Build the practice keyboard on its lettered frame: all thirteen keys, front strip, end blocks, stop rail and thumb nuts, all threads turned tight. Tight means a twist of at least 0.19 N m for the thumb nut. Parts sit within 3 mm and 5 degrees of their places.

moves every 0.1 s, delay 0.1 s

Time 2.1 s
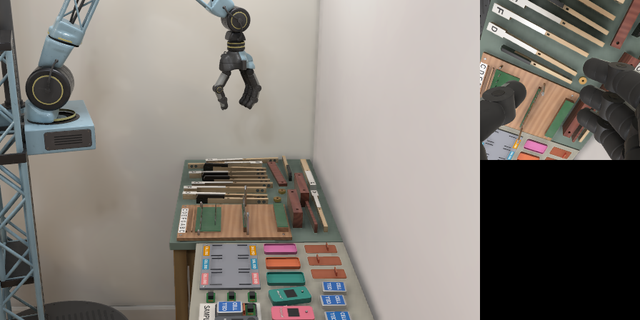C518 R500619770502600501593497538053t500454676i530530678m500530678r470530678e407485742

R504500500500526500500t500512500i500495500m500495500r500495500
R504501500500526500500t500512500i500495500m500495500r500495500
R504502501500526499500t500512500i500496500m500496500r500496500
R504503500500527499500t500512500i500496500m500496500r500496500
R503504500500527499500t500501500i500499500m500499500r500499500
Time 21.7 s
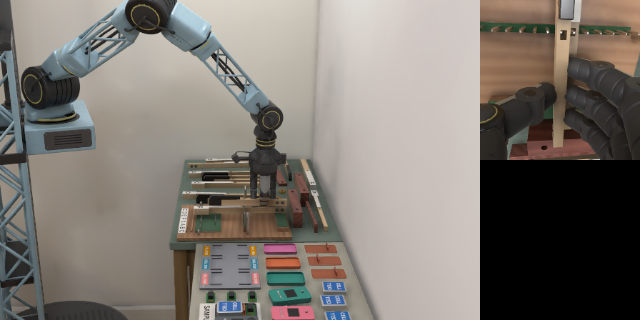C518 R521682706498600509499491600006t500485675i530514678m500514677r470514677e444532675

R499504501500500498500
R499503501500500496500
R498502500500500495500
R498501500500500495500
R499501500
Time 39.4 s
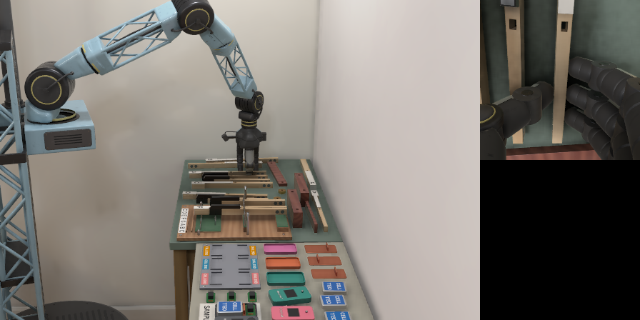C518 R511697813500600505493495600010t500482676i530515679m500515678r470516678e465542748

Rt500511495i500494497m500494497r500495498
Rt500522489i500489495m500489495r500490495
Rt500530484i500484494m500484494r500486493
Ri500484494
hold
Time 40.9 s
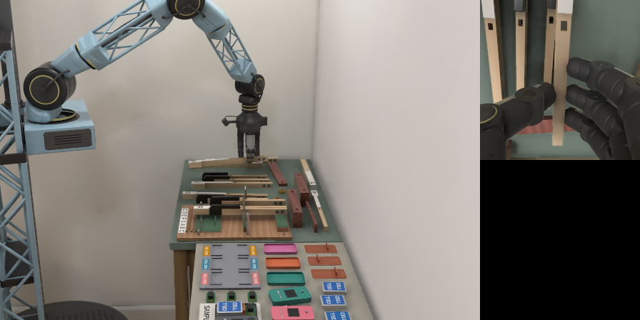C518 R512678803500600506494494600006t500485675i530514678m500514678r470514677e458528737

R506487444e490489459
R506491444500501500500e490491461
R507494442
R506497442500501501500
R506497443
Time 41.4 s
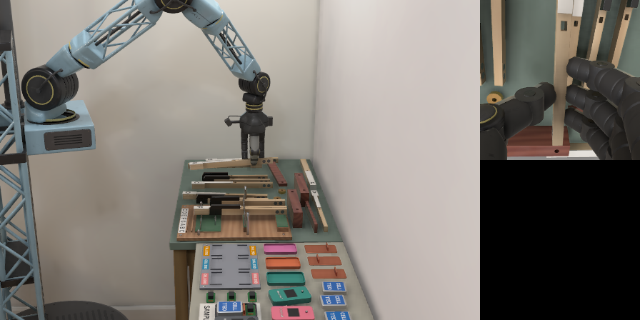C518 R515672774500600506495494600006t500485675i530514678m500514678r470514677e452522715

R506499443
R506500443500501500500
R506501442
R506502442e491506463
R506502443500501501500e491508464
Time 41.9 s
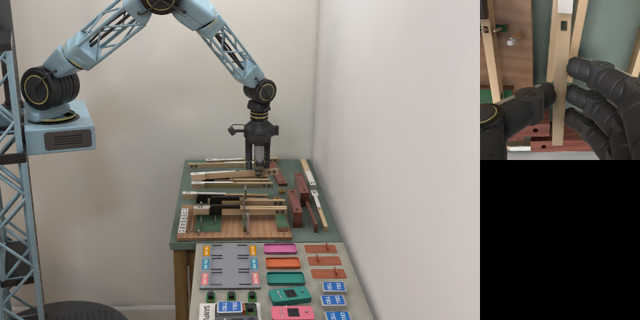C518 R518671744500600507496493600006t500485675i530514678m500514678r470514677e447522697

R507504443
R506506444t500527487i500484493
R505509446
R505511453500501500500
R504513464
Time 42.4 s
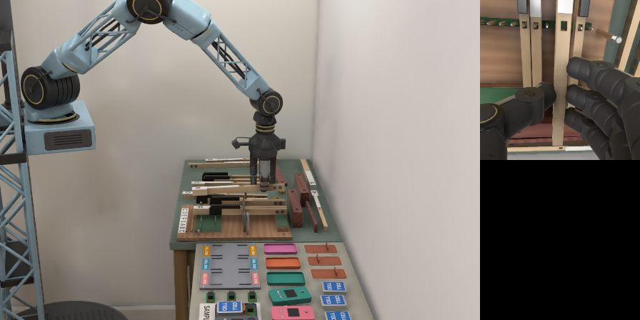C518 R521674714499600507497493600006t500485675i530514678m500514678r470514677e443527680

R503513479
R501511490
hold
R500501499
hold
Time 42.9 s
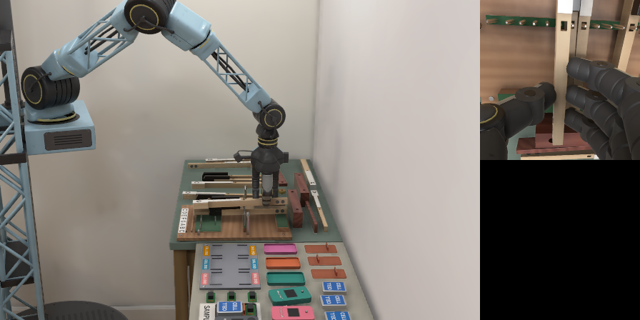C518 R522680703499600508498492600006t500485675i530514678m500514678r470514678e443532674

hold
R500502500
R500505500500501500500
R500506500
R500505500t500526486m500484493r500485493
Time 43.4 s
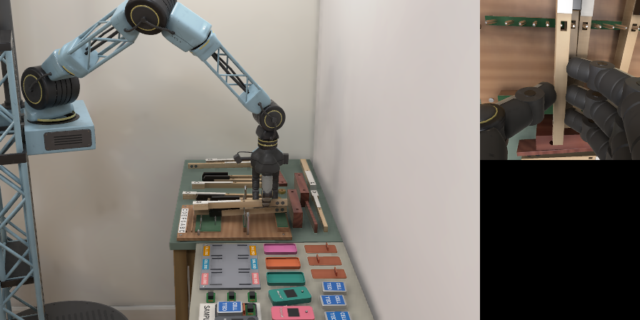C518 R522681703499600508499492600006t500485675i530514678m500514678r470514678e444532674

R500504500
R500505501
R499504501500500498500
R498503501500500496500
R498501500500500495500
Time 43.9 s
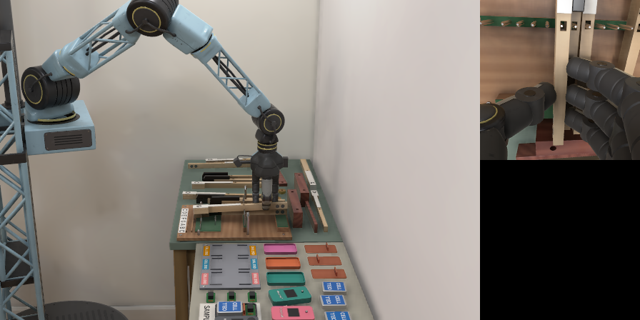C518 R522684703500600507499493600006t500485675i530514678m500514678r470514677e444534674

R498502500501500495500
hold
hold
hold
hold
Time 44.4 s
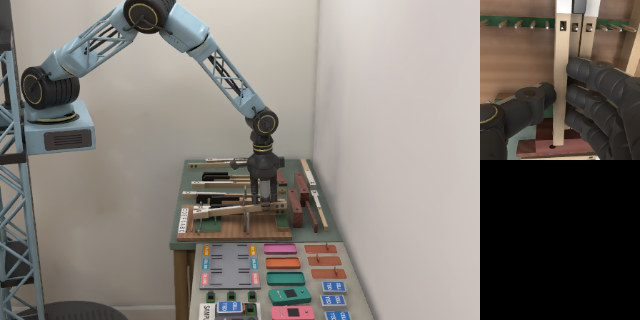C518 R522684703505600508498492600006t500485675i530514678m500514678r470514677e443532674

Rt500514494i500492497m500492497r500492497
Rt500499500i500499500m500499500r500499500
Ri500501500m500501500r500501500
hold
Rt500500499i500501500m500501500r500501500
Ri500501500m500501500r500501500
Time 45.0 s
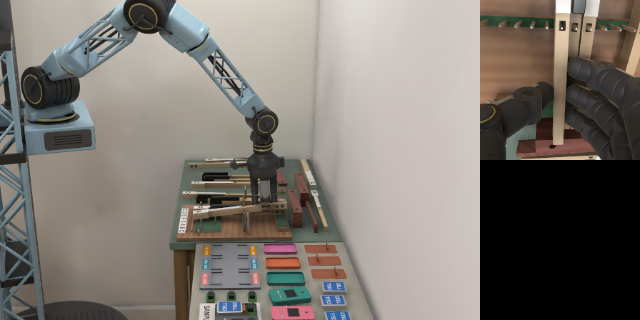C518 R522684703505599508498492600010t500482676i530515678m500516678r470516678e443532674

Rt500499499i500502499m500502499r500502499
hold
Ri500501500m500501500r500501500
Rr500499500
Rt500500501i500501501r500499501
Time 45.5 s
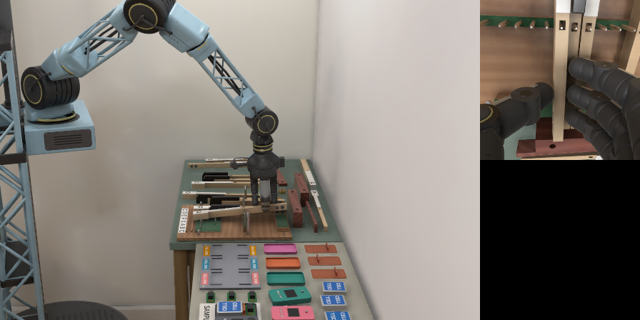C518 R522684703505599508498492600013t500481675i530518678m500518678r470517677e443532674

Rt500499501i500501500r500500501
hold
R500499500
R500497500
R500492500t500499500
R500487500
R500486500498500500500
R500488499496500501500e498492507
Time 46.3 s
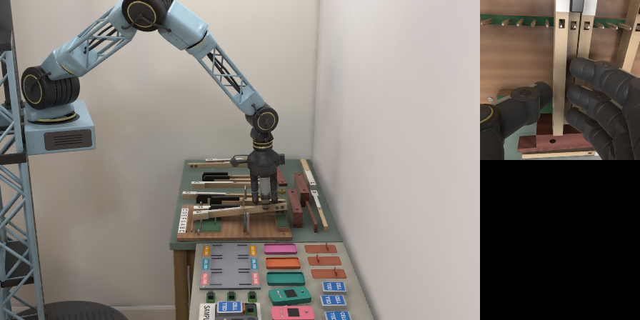C518 R522681703506599508498492600014t500480675i530518678m500518678r470518678e441530674

R501492498494500502500e503493513
R502497496492500503500
R503500496490499503500
R502500497490499503500
R501499496493500502500
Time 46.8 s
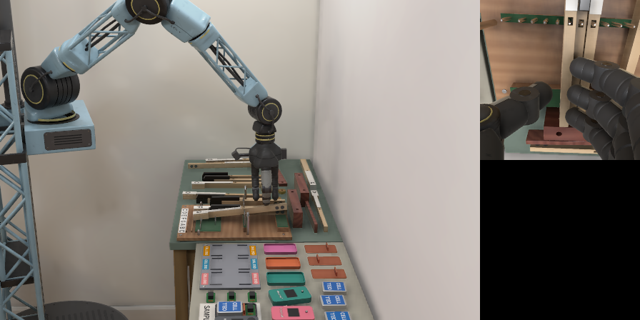C518 R522678701502600497498503600015t500480675i530518678m500518678r470518678e444526682

R501499497495500501500
hold
hold
hold
hold
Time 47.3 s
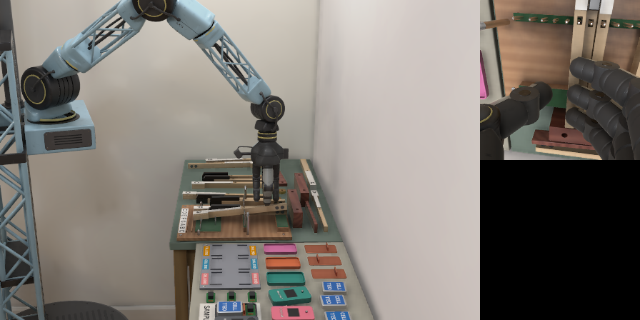C518 R523678700500599489497511599015t500480675i530518678m500518678r470518678e446526688

hold
R500501500
R500503500
R500505500
R500505500
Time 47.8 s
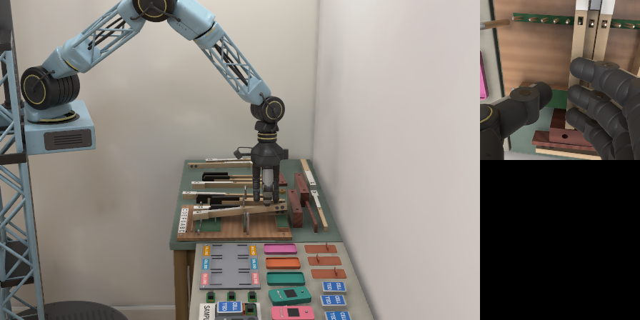C518 R523679700500599489497511599015t500480675i530518678m500518678r470518678e446526688

R500505500
R500505500
R500505501
R500505501
R500505501
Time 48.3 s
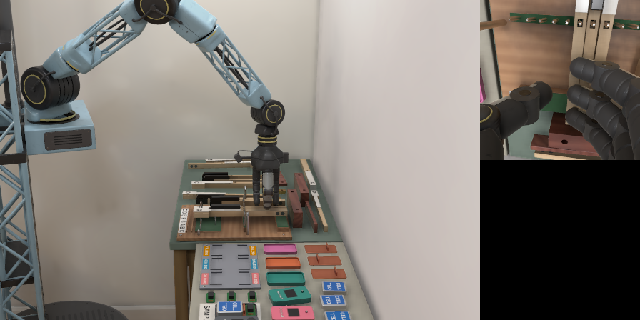C518 R523681700500599489497511599015t500480675i530518678m500518678r470518678e447528688

R500505500
R499505500
R499505500
hold
R500499500
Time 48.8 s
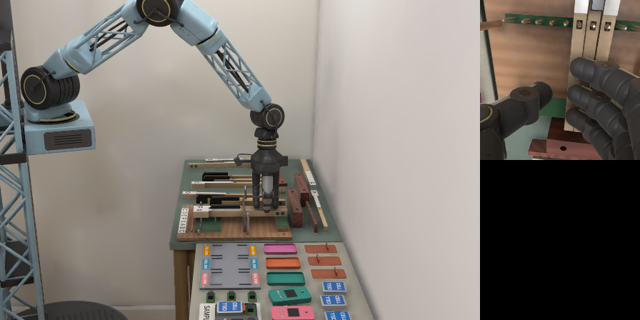C518 R523684700500599489497511599015t500480675i530518678m500518678r470518678e449529688

R500495500
R500494500
R500495500
R500497500
hold
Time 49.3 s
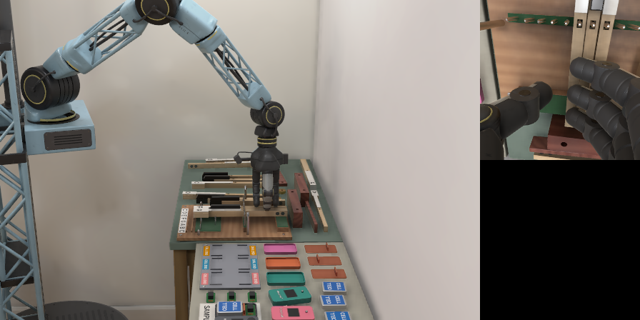C518 R523682700500599489497511599015t500480675i530518678m500518678r470518678e448528688

hold
R500499500
R499495501500501500500
R498490504500502500500
R496486510500506500500
R493483517500511500500
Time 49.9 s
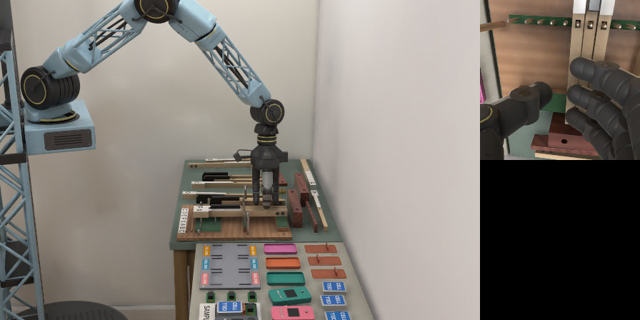C518 R522680701500599489499511599015t500480675i530518678m500518678r470518678e447526689

R489483526501517500500
R486485533501521500500
R483488541501527500500e496484526
R480490547502531500500
R478492552502533500500
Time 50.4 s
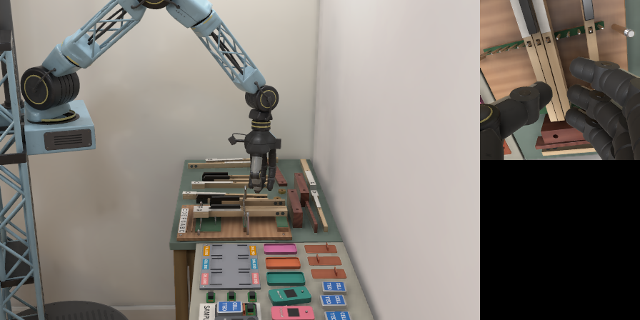C518 R516672715498600491531510595015t500480675i530518678m500518678r470518678e444518699

R477492554502535499500
R476495555502536499500
R476496554502536499500m500501500
R476497554501535499500
R477498554501535499500
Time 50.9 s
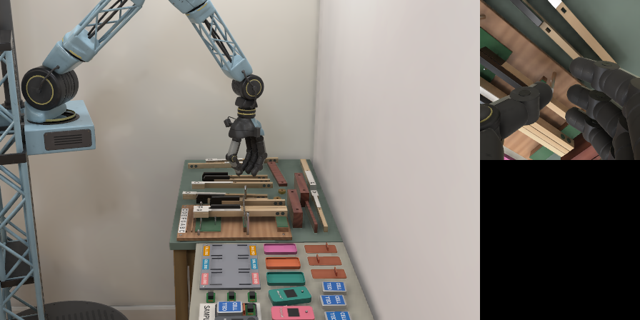C518 R504669743496600496581505558015t500480675i530518678m500518678r470518678e441509720

R477498554501535498500
R477499552501535498500
R478500550501533498500e489493541
R478501549500531499500e489495540
R480501546500530499500
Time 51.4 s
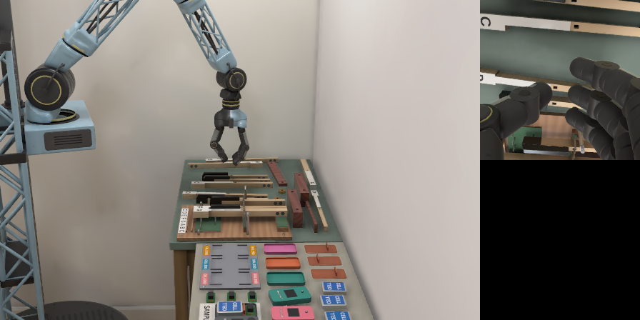C518 R492668771499600499600501499015t500480675i530518678m500519678r470518678e435504743

R481501546500530498500
R480502544500529498500
R481503543499528499500
R482503542499527499500
R482504543499527499500
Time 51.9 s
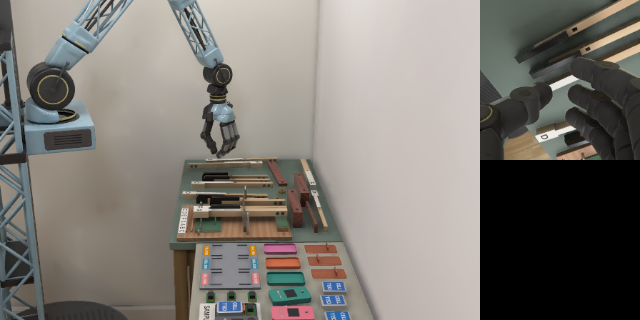C518 R482669794501600499585499448015t500480675i530518678m500519678r470518678e428503766

R481505542499527499500
R482506542499527499500
R482509543499528498500
R481512544499529499500e482513542
R482515542499527499500e484516540
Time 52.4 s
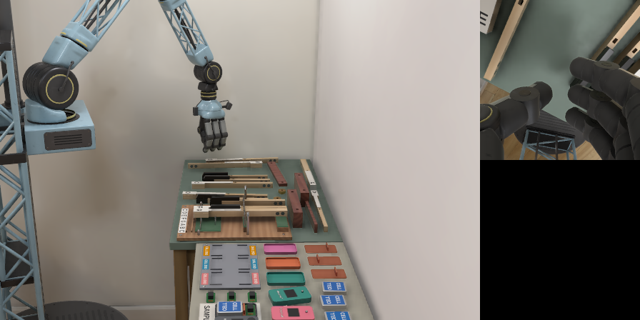C518 R472673819502600496545495411015t500480675i530518678m500519678r470518678e416508793

R485517538499524499500e486519538
R487520530499520499500e490520533
R490522523499515500500
R495521513500509500500
R497516506
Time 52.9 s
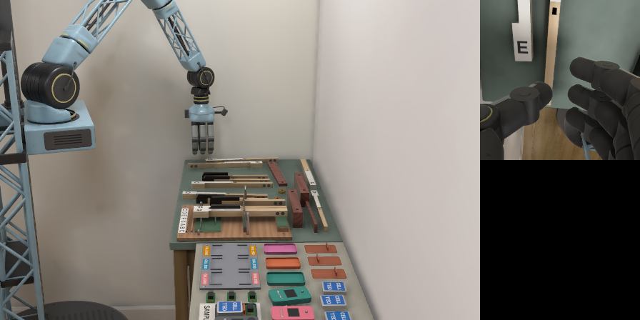C518 R465682835501600493511493401015t500480675i530518678m500519678r470518678e411516807

R499509501
R499503500500500500500
hold
hold
R500503499
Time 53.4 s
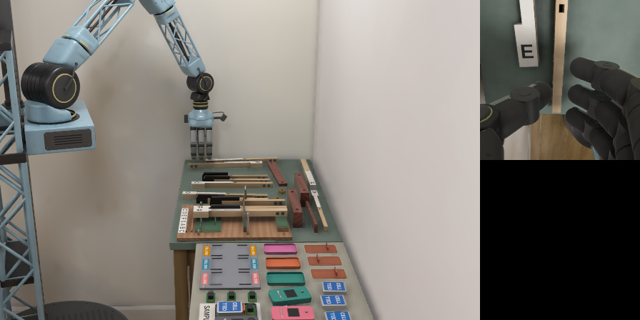C518 R464686836500600493508493401015t500480675i530518678m500519678r470518678e412519810

R500507499
R500513500
R500517500
R500517500
R500515499
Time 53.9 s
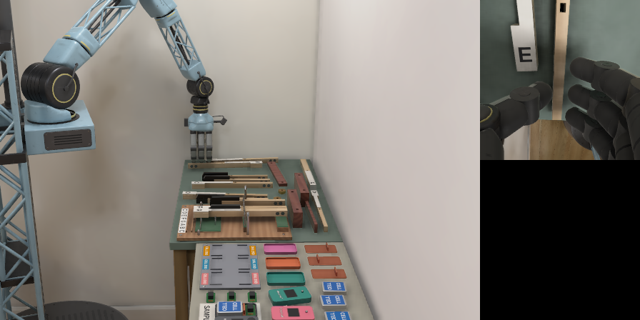C518 R464691836500600493508493401015t500480675i530518678m500519678r470518678e414523812

R500510499
R500508499
R500505500
hold
hold
